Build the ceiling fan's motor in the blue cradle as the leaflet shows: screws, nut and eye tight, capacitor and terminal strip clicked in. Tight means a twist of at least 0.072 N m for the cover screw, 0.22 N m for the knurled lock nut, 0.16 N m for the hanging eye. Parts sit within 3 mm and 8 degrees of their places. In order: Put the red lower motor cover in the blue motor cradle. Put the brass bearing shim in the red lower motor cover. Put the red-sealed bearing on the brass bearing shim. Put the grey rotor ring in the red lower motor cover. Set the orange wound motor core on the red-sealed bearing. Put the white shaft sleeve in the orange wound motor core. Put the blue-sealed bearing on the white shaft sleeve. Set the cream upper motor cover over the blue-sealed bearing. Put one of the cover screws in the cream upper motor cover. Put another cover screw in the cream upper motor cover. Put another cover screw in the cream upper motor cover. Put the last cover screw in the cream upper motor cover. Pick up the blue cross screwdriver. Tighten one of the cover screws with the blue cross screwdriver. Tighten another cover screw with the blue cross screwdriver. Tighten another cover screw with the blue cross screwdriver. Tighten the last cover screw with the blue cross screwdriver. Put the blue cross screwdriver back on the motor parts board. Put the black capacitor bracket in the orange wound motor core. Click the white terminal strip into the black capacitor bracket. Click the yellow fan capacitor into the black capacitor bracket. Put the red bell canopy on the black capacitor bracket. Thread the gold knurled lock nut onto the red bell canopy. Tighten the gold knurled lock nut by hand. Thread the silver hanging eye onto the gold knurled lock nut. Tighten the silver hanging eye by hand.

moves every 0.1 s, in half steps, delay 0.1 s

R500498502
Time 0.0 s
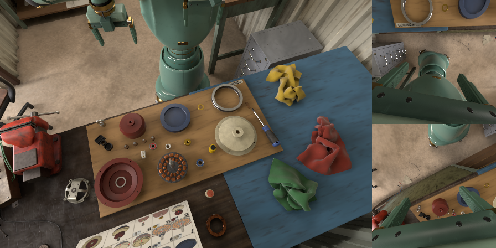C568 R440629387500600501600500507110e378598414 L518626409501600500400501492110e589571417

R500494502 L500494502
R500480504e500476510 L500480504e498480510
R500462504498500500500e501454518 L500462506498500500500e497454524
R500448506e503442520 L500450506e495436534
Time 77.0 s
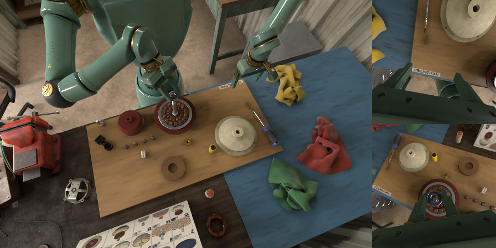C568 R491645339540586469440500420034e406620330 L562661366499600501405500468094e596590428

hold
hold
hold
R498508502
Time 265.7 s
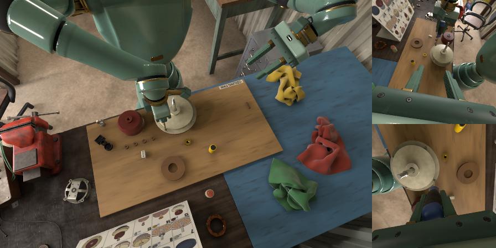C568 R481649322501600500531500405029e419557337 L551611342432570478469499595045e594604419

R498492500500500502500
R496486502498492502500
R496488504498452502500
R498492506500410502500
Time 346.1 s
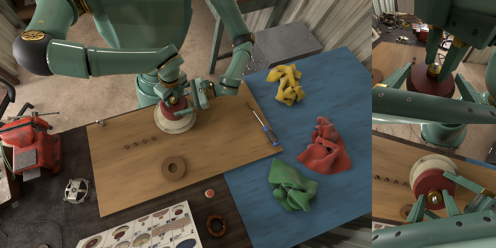C568 R489655341500600501560499580038e421579329 L488656342406530486486500599099e567653415

R500500500500378500500
R500500500498378498500
R500500500498376498500
R500500500500376500500
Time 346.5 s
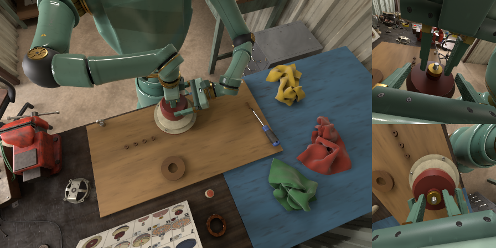C568 R489655341501600500475500597038e419588327 L488656342406530486486499599099e567653415

R502500500500378500500
R502500500498378500500
R500498500498378500500
R500498500498376500500
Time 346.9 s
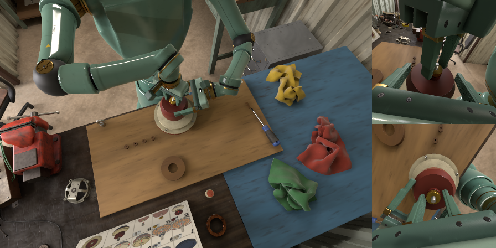C568 R489655340501600500409501541038e418597326 L488656342406530486486499599099e567653415

R502500500500376500500
R502500502498376500500
R500500502498376500500
R500500502498378500500e504548508
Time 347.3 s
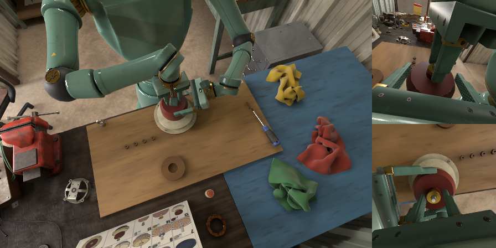C568 R489655341500600500412501453038e419605327 L488656342406530487486499599099e567653415

R500500500500378500500
R502500500500394500486
R500500500500478500500
R500500500500568500500
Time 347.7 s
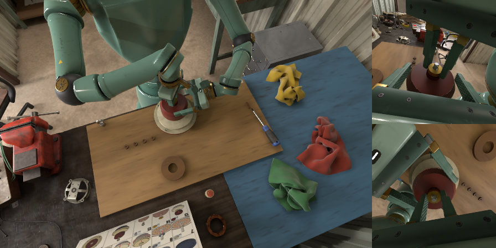C568 R489655341500600501470501405029e420614329 L488656342406530486486499599099e567653415

R498500500500614500500e494464492
R498502500500624500500
R498502500500624500500
R498502500502624500500
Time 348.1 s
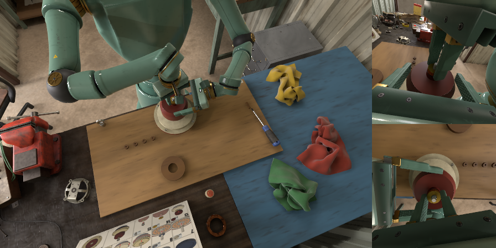C568 R489655341501600500410501456028e419608327 L488656342406530486486500599099e566653415

R498502500502622500500
R498502500502622502500e500462498
R498502500502624502500
R496502500502624502500
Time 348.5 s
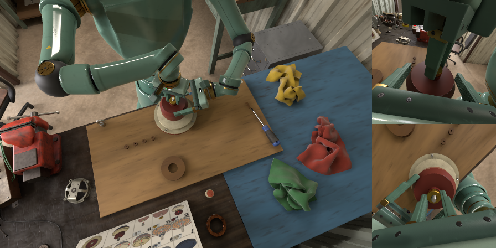C568 R489655341501600500410501543028e418598326 L488656342406530486486500599099e566653415

R496502500500622502500
R496502502500622502500
R498502502502624502500e508460506
R498502502502624502500
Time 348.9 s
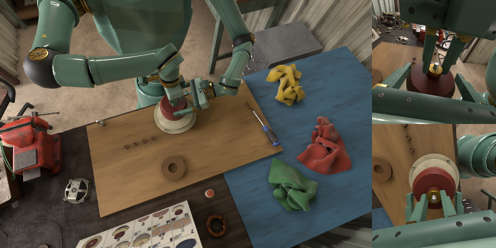C568 R489655341501600500477500597028e419589327 L488656342406530487486500599099e566654415

R496502502502624502500
R496502502500622502500
R496502502500622502500
R498504502500624502500
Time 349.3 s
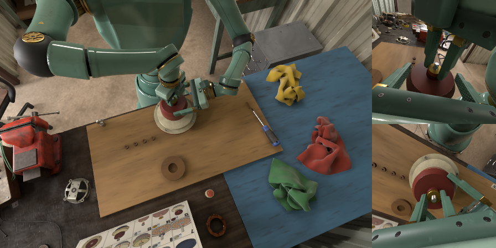C568 R489655341501600500562499579028e420580329 L488656342406530487486500599099e566654415

R498504502500624502500e512462514
R498504500500622500500
R496504500500624500500
R496504500500624502500
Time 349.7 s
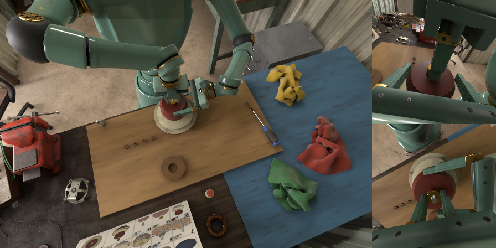C568 R490655341501600500600499500028e423571332 L488656342406530487486499599099e566654415

R496504502502622502500
R498504500500614502500
R498504500500574502500
hold
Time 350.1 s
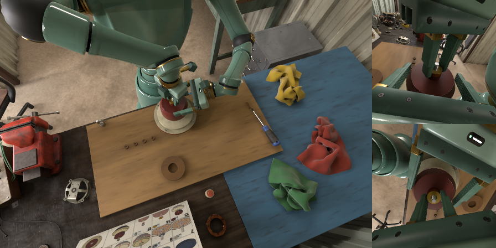C568 R490655341501600500567500426028e427562337 L488656342406530486486500599099e566654415

R496502500
hold
R500500500500500500500 L500500500500500500500
hold
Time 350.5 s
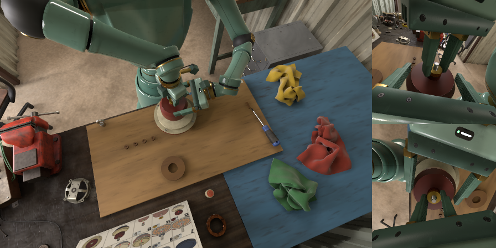C568 R490655341501600500563500422028e428561338 L488656341405530487486499599099e566654415

hold
hold
R498500502500450500514 L500500500500500498512
R496502502500400500509 L500502500
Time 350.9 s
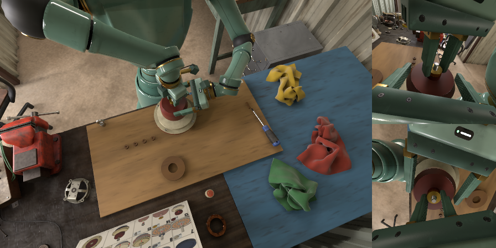C568 R490655341501600500565500424028e428561338 L488656341405530487486499599098e566654415

R496502502500380500500 L500506500
R498500502498380500500 L502508502
R500500502500378500500
R502500502500380500500 L502502502500500500484
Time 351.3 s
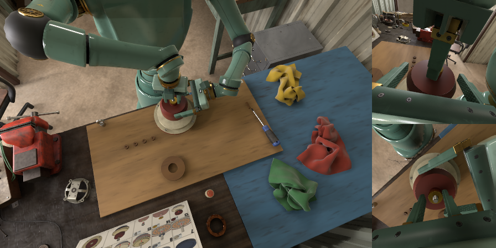C568 R489656341501600500600499501037e424569333 L488657342406530487486500599110e566654415

R500500500500380500500
R500500502500378500500
R500500500500378500500
R500500500500380500500
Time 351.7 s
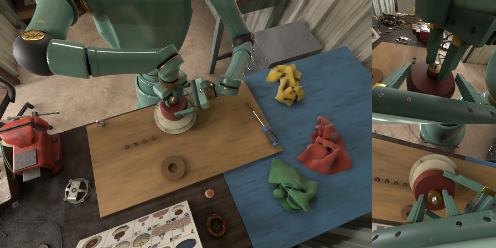C568 R489656341501600500562499578037e421579329 L488656342405529486486500599100e567654415

R500500500500380500500 L500506500500500498493
R500500500498378500500 L500506500500500496504
R500500498498380500500
R500500500500380500500 L500508500502500498500
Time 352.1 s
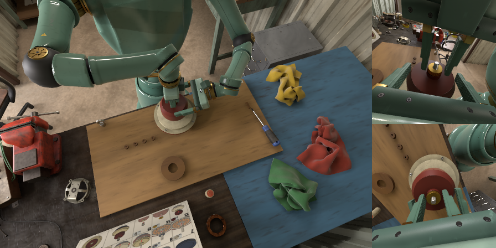C568 R489656341501600500480500598037e419588327 L488656342406530486486500599099e566654415

R502500500500380500500
R502500500500380500500
R500500500498378500500
R500500500498378500500
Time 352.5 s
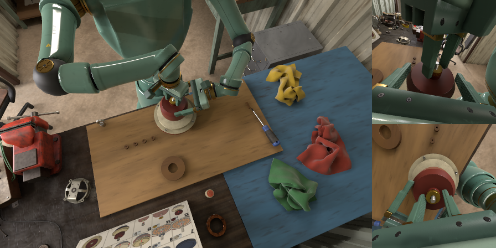C568 R489656341500600501412500547037e418597326 L489656341405529486486500599099e566654415

R500500500500380500500
R502500500500380500500
R502498500500380498500
R502498500498380498500e502544506
